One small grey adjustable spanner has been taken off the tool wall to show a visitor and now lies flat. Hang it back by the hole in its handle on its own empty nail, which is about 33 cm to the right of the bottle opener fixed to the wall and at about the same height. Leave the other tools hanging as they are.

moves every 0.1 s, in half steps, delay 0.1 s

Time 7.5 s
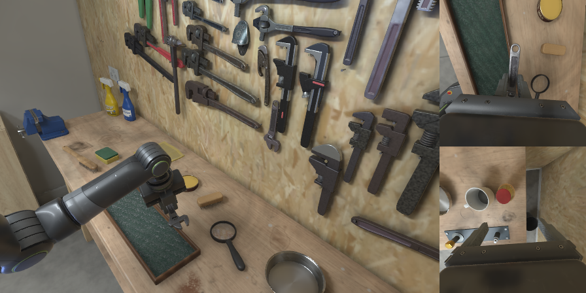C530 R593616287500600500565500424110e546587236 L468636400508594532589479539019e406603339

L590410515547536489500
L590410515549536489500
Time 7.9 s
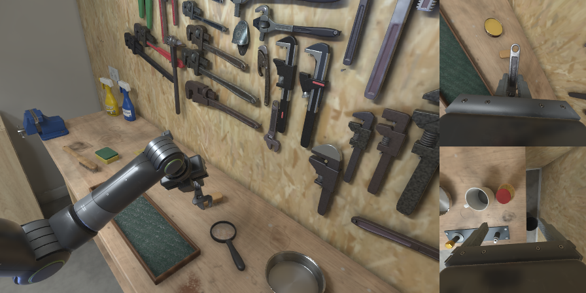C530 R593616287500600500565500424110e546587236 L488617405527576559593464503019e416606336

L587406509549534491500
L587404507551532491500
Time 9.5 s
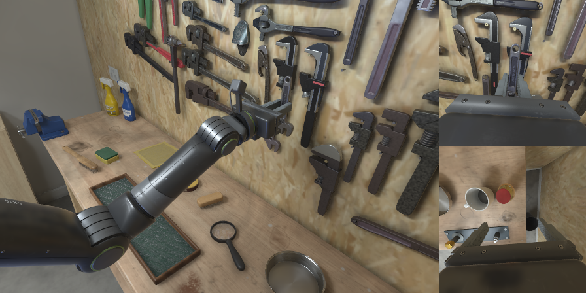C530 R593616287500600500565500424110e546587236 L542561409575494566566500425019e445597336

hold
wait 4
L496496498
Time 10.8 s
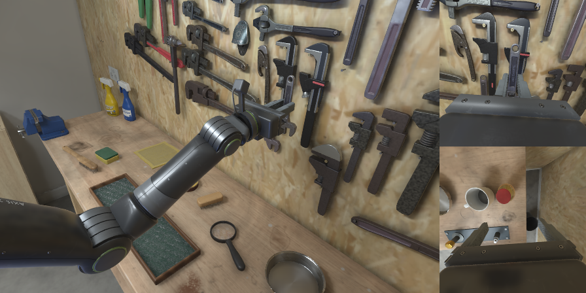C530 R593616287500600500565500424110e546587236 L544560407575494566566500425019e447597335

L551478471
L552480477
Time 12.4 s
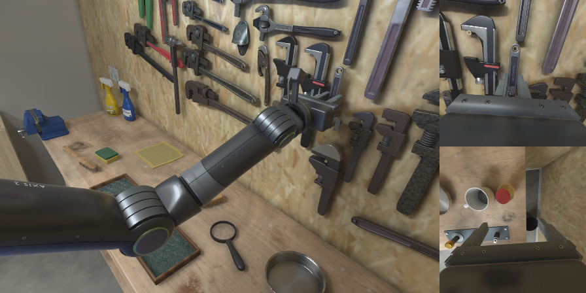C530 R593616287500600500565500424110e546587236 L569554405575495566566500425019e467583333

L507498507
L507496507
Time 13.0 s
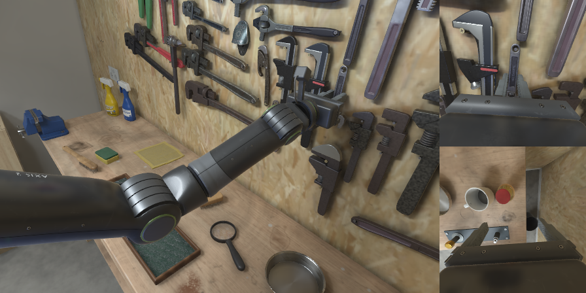C530 R593616287500600500565500424110e546587236 L573555408575495566566500425019e470578335

L498502500
L498504500
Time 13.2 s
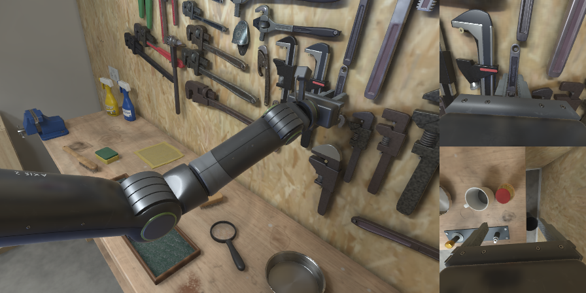C530 R593616287500600500565500424110e546587236 L573555408575495566566500425019e470577335

L498504500
hold
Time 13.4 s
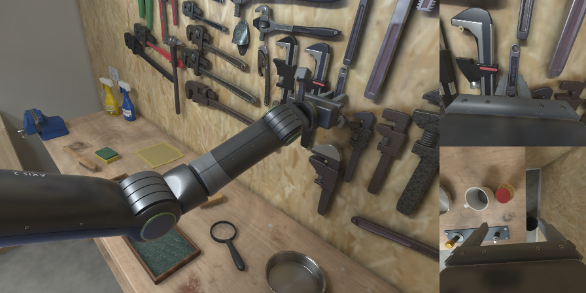C530 R593616287500600500565500424110e546587236 L573555409575495566566500425019e470577335

hold
hold
L496498498
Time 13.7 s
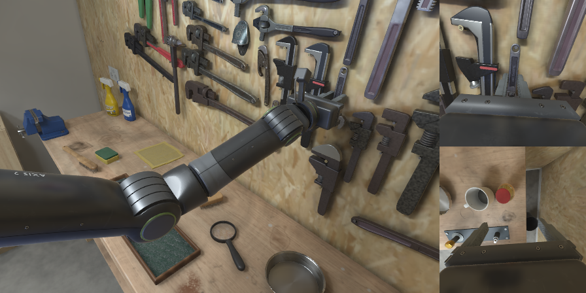C530 R593616287500600500565500424110e546587236 L573555408575495565566500425019e470577335

hold
hold
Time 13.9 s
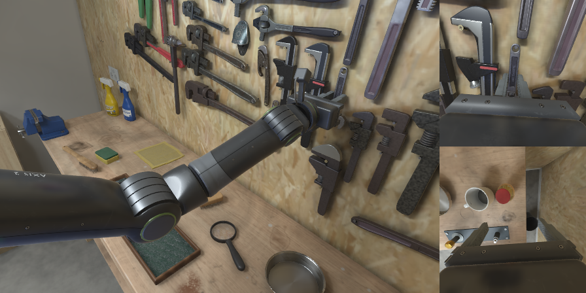C530 R593616287500600500565500424110e546587236 L573556409575495566566500425019e470577335

hold
L496496496
hold
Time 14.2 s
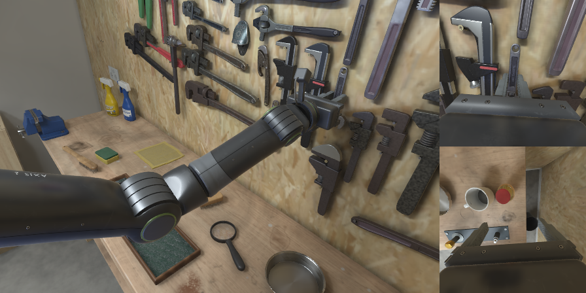C530 R593616287500600500565500424110e546587236 L573556409575495566566500425019e470577335

hold
hold
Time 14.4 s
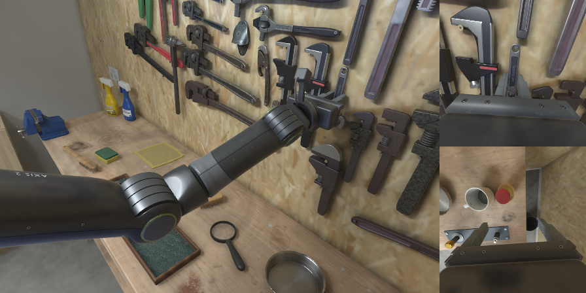C530 R593616287500600500565500424110e546587236 L573556408575495566566500425019e470578335

L496496498500500500511
hold
hold
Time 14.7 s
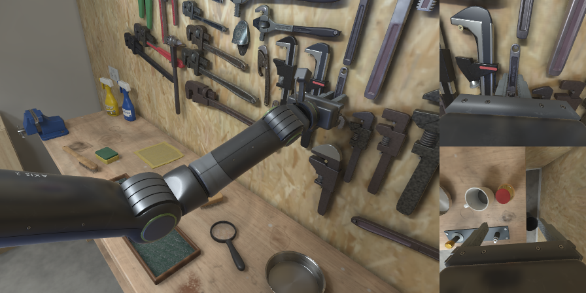C530 R593616287500600500565500424110e546587236 L573555408575495566566500425019e470578335

hold
L494500497
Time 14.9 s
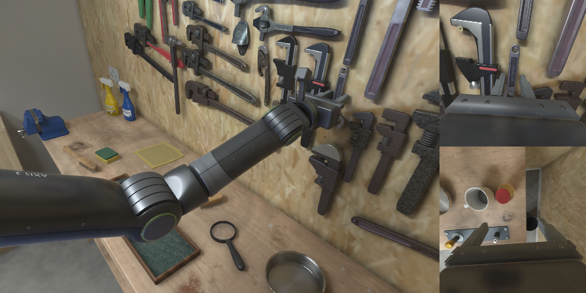C530 R593616287500600500565500424110e546587236 L573555408575495566566500425030e470577335

L487500491
L478500484
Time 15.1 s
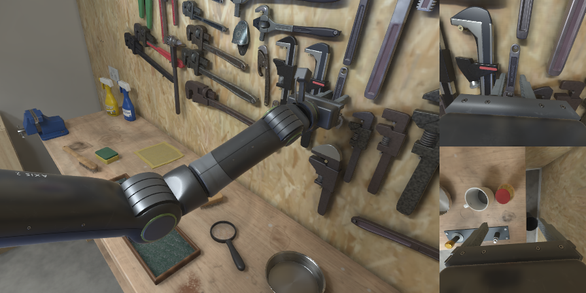C530 R593616287500600500565500424110e546587236 L573555408575495566566500425030e470578335

L467496473
L454490462500500498510
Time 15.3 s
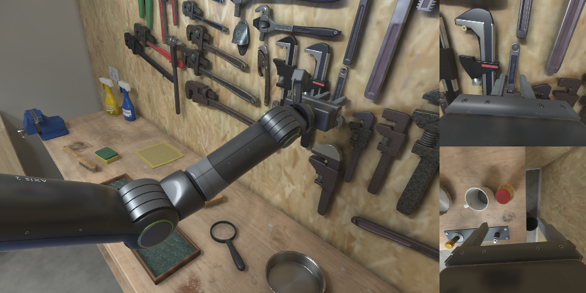C530 R593616287500600500565500424110e546587236 L570556406575495566566500425030e469580334

L443478453
L438466446500500500520
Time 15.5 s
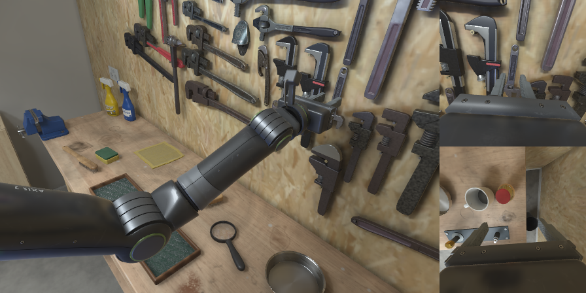C530 R593616287500600500565500424110e546587236 L565555402575495566566500425030e466585332

L440462448
L447466453
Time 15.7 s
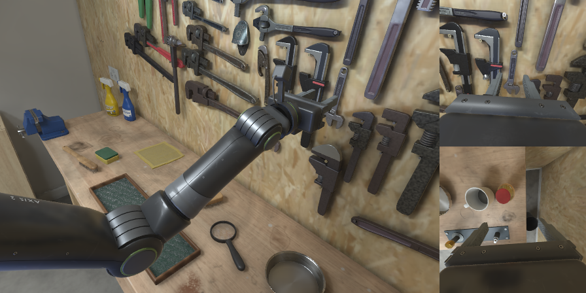C530 R593616287500600500565500424110e546587236 L558551396575495566566500425050e462591330

L458472464
L471480475
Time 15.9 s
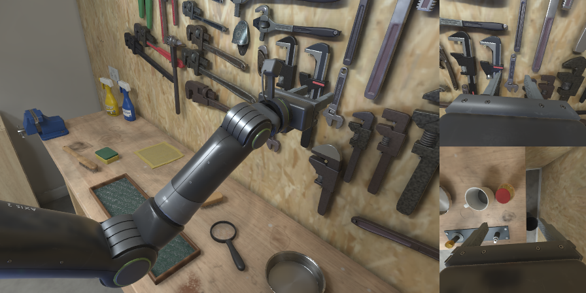C530 R593616287500600500565500424110e546587236 L553547391575495566566500425050e460594327

L485490487
hold
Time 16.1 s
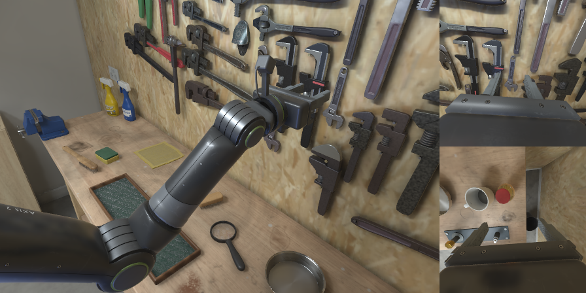C530 R593616287500600500565500424110e546587236 L551546389575495566566500425050e459595326

L498498498
hold
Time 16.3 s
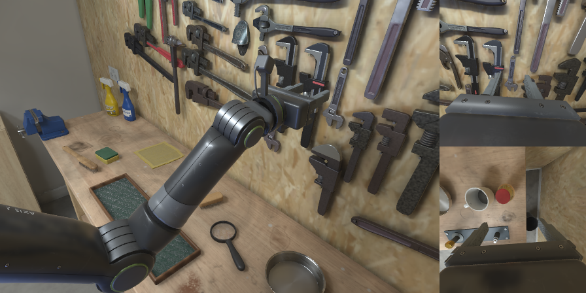C530 R593616287500600500565500424110e546587236 L550546389575495566566500425050e459596326

hold
hold
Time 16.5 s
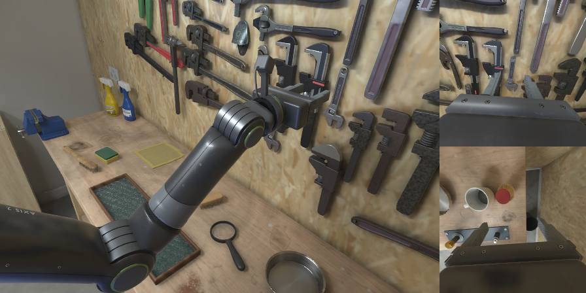C530 R593616287500600500565500424110e546587236 L551546389575495566566500425050e459596326

hold
hold
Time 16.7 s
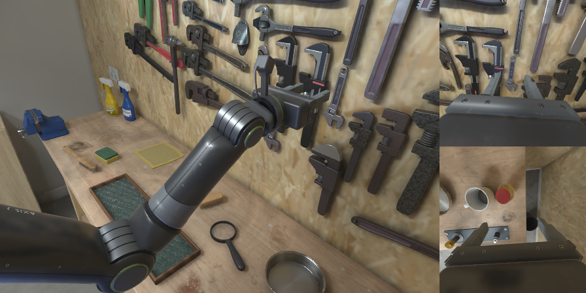C530 R593616287500600500565500424110e546587236 L550546389575495566566500425050e459596326

hold
hold
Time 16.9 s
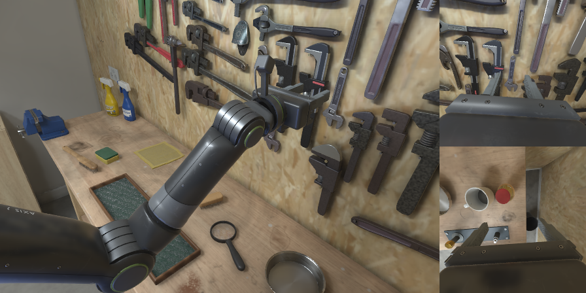C530 R593616287500600500565500424110e546587236 L550546389575495566566500425050e459596326

done
